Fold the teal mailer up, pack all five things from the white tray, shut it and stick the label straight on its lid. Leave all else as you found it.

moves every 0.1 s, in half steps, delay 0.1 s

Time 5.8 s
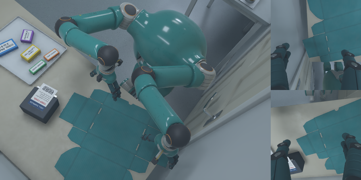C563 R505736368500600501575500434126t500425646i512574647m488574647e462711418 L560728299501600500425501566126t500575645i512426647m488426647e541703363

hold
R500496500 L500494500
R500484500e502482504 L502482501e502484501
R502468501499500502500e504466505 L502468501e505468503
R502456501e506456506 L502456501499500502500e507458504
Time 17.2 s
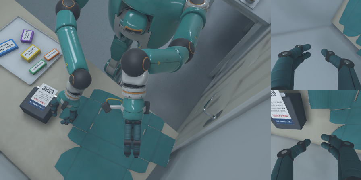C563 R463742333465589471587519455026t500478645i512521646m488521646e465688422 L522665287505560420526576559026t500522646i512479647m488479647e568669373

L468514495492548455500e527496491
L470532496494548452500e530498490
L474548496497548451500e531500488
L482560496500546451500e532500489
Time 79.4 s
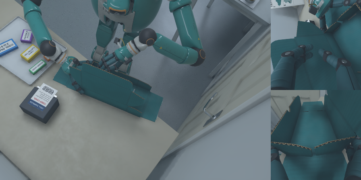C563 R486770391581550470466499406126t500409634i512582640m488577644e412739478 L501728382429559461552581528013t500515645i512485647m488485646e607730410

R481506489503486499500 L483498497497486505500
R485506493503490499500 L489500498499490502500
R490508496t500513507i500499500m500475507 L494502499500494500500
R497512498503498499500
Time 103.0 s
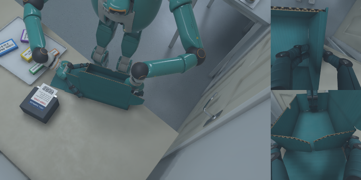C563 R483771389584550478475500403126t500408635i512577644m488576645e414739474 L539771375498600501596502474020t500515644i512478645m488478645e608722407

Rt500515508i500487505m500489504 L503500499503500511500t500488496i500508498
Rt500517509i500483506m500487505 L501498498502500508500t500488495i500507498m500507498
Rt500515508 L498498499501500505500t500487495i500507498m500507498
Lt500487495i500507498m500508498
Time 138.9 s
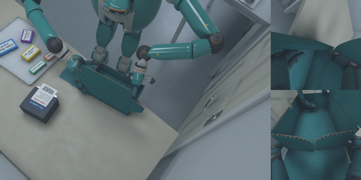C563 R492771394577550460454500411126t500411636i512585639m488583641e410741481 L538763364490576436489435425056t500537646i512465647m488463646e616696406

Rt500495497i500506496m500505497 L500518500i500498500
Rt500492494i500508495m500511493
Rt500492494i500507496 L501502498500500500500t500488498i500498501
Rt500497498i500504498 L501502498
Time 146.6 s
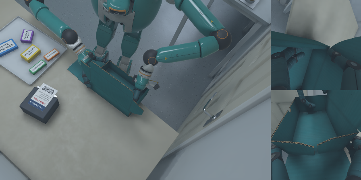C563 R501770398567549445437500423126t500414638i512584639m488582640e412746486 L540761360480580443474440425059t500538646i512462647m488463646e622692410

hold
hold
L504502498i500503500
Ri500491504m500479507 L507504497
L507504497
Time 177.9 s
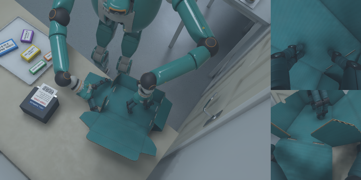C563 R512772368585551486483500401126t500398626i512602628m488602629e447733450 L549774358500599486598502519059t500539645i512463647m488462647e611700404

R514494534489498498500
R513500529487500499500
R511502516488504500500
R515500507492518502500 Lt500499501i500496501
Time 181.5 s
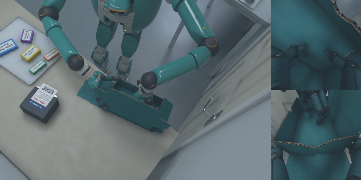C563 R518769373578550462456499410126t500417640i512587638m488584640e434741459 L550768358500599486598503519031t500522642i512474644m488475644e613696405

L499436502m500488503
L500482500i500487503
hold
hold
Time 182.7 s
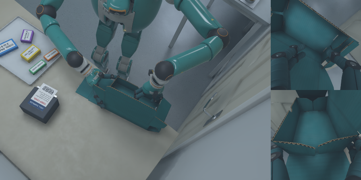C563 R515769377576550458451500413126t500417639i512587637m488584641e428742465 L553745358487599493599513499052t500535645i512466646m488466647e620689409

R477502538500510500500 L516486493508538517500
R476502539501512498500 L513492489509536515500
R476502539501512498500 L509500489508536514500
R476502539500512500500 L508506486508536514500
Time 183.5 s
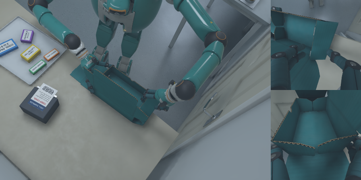C563 R505769393567550445437500422126t500416639i512587638m488583641e416748482 L558743353468593518580537453052t500535645i512466646m488466647e614695405

R487502520502508501500e491506523 L516508474507526511500
R493506512i500499500m500470509e493502512 L509506485506516506500
R497510505e499502506 L503504495502506501500
R501510503501500498500e501504503
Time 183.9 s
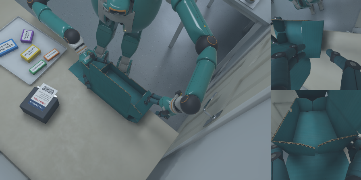C563 R502769397565550442434499425126t500416639i512587638m488583641e415749485 L560744349466590528570544444052t500535645i512466646m488466647e607696402

hold
hold
Rm500468510
hold
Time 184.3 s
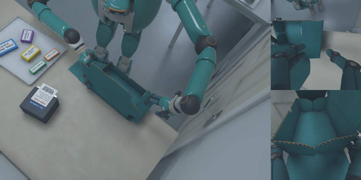C563 R502769397565549442434499425126t500416639i512587637m488583641e415749486 L561745349466590528570544444052t500535645i512466646m488466647e607696402

hold
L500498500
hold
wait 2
L493522500506500509500
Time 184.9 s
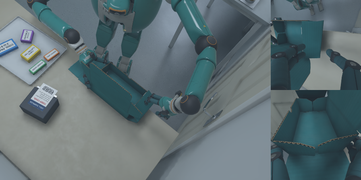C563 R502769397565549442434499425126t500416639i512587637m488583641e415749486 L561744349466590528570544444052t500535645i512466646m488466647e607696402

L485542502511500516500
L478550505515500518500
L476544509514498516500e480528495
L472534516512498514500
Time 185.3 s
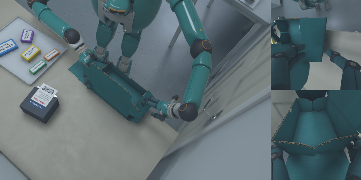C563 R502769397565549442434499425126t500416639i512587637m488583641e415749486 L556754350455582536564558449052t500535645i512466646m488466647e603703401

Rt500516506i500500501m500467509 L470522522509500512500
L472518523506500509500
L473518521506500506500
L474520519506500506500
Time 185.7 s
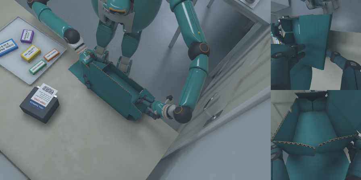C563 R502769397565549442434499425126t500416639i512588638m488583641e415749486 L550758355450576540560565453053t500536645i512466646m488466647e604708402

L481520516504500505500
L484522514
L488522509t500500501
L492514505
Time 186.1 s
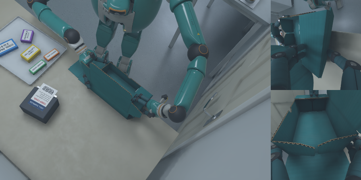C563 R502769397565549442434498425126t500416639i512588638m488583641e415749486 L546763358448574542558567454053t500536645i512466646m488466647e604711403

Rt500516507i500500499
Lt500499500
Lt500498500
Rt500511505i500490505m500478508 L499502502498500499500t500499499i500504500m500504500
Rt500504502i500497502m500493503 L491504506492500490500i500505500m500505500
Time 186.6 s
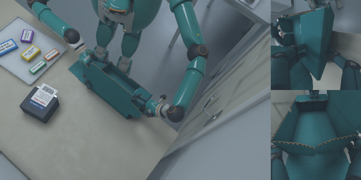C563 R502769397565549442434498425126t500416639i512587637m488583641e415749486 L546763358448575542558567454054t500537646i512466646m488466647e605711403

Rt500501500i500501500m500499500 L486506512485500479500
L486510512477500469500i500500501m500501500e521470504
Rm500498501 L488516509471500463500t500492499i500502499m500502499
Rt500496498m500498501 L491524506468500460500t500492499
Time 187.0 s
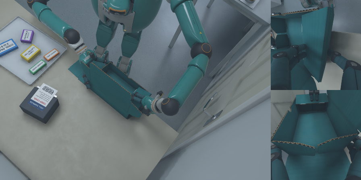C563 R502770397565550442434499425126t500415638i512588637m488585640e415749486 L544764360462588530569548445053t500537645i512467647m488468646e608706403

R501502498t500500501i500496502m500494503 L494530506468500460500t500493499i500506499m500505499
Rt500506504i500492504m500490505 L497538505468500457500m500507500
Rt500510505i500491504m500488505 L497546505469500455500
Rt500507504i500493504m500489505 L501552503473498460500
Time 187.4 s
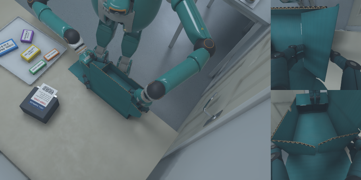C563 R502770397565550442434500425126t500415639i512587638m488584640e415749486 L542764361487599508577515438053t500537645i512468643m488466644e606700402

Rt500503502i500495503m500492504 L505558499477498465500
Rt500500501i500497502m500493503 L510560495483498473500
Rt500499500i500498502m500495503 L515558491
Rt500498498i500499501m500496502 L518556490496498488500t500487499m500508500
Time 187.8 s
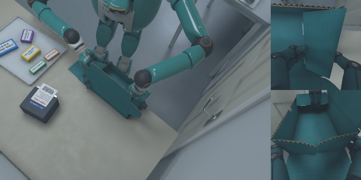C563 R502770398565550442434500425126t500415639i512587638m488585640e415749486 L541765362501600497578497437056t500541646i512471637m488466646e604699401

R502504492t500498498 L501506494500500500500
R501502491t500499499 Lt500486498i500503509m500509499
Ri500498501 L500510493t500485498i500503506
Rt500502501 Lt500484497i500505503m500511498
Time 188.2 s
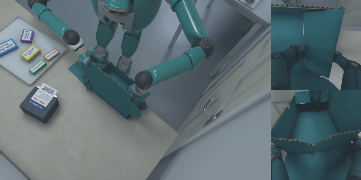C563 R502771397565550443434500425126t500412637i512587638m488584640e415750486 L541764361499600500577501437056t500540646i512471642m488465647e604699401

Rm500497502
Ri500499500 L502514497498498496500t500483497i500507502m500512498
Rt500501501 L505508496502498501500t500482497m500513498
L508502495504498505500t500481497i500509501
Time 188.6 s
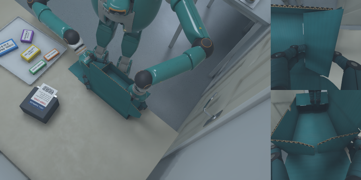C563 R502770397565550442434500425126t500413637i512587638m488584640e415750486 L541763361499600500577501437055t500540646i512471644m488466647e605699401

L509496494505498508500
Ri500501500m500498501 L508492495508498510500t500481496i500513498m500513498
Rt500501501m500499501 L507492497512498512500t500481495i500512498m500514497
Rm500499500 L503492499513498517500i500514497m500516496
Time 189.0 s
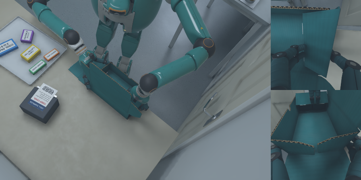C563 R502770396565550442434500425126t500413637i512587638m488584641e415749485 L542762360491599507578511438052t500536646i512468646m488466647e607699402

Rt500499500m500499500 L500494500515500518500t500481496i500515497m500518496
Rm500499500 L499496502515500518500
L497498505515500518500
L494498506513500517500
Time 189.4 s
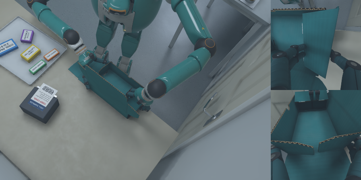C563 R502770397565550443434500425126t500409636i512590637m488585640e414749486 L543760360479596516575527440053t500538645i512469647m488466647e609701403

Rt500502501 L494500506509500512500
Lt500477495
Lt500475494m500517495
Li500515496m500518495
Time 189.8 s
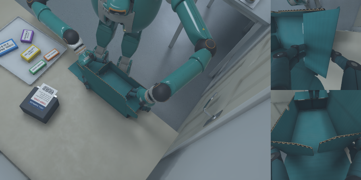C563 R502770397565550443434500425126t500408635i512590636m488585640e414749486 L543760361474594520573533441054t500539645i512469647m488467647e609702403

Rm500499501
Rt500501500i500499500m500499500 L500502500504498505500
Rt500499499i500501499m500501499 L503502495507498507500
R504500498i500501499 L506502494507500507500
L509500494506500509500
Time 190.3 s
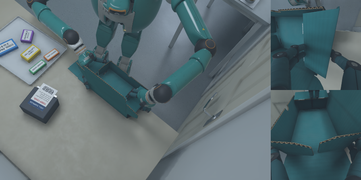C563 R502770397565550443434500425126t500407633i512592635m488586639e414749486 L543760360471593523573537442054t500538645i512469647m488466647e609703403

L510500492506498509500i500517496m500520495
Rt500503502i500498501m500498501 L510500492506500506500
Rm500503498
Ri500498501
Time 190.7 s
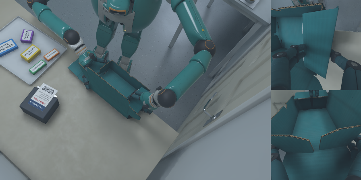C563 R502770397565550443434500425126t500408634i512591635m488586639e415749485 L545760359468591526571542443054t500538645i512468647m488466647e609704403

Ri500499501
hold
hold
L500500500501500503500
hold
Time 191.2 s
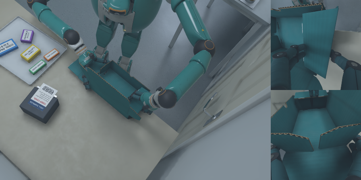C563 R502770397565550443434500425126t500409635i512590636m488589637e415749486 L545760359467591526571542443054t500538645i512468647m488466647e609704403

R501502503
R500504504
R500504504
Lt500477496i500518495
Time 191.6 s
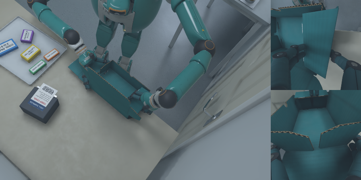C563 R502771397565550443434500425126t500409635i512590636m488589637e415750486 L545759359467591526570542443054t500538645i512468647m488466647e609704403

hold
hold
R500504500t500494496i500506497m500507496
R500508500t500489491i500512493m500513492 L500500500
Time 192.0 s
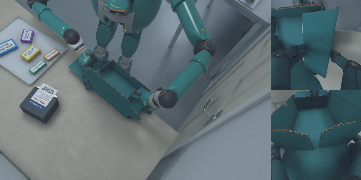C563 R502771397565550443434500425126t500408634i512591635m488591636e415750486 L545760359467591526571542443054t500538645i512468647m488466647e609704403

R500510500i500511493m500512492 L500500500502498501500
R500508500m500507495
hold
Rm500501499
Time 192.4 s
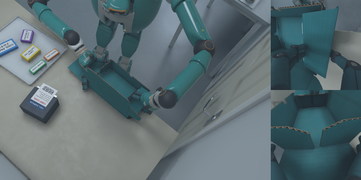C563 R502773397565550443434500425126t500398626i512602629m488602629e415750487 L545760359467591526571542444054t500538645i512468647m488466647e609704403

hold
R499500502
R490494508500498500500m500501499
R479488515
R475480522500498500500
R473474528m500501500
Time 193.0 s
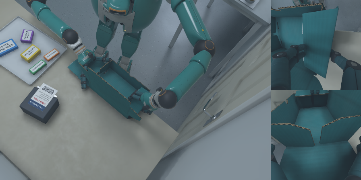C563 R499771400565550443434500425126t500398626i512602629m488602629e411748489 L545760359467590526571543444054t500538645i512468647m488466647e609704403

R472462534501498503500
R473446537503498507500
R485420528511498516500
R498406518518496525500m500499500e482418433
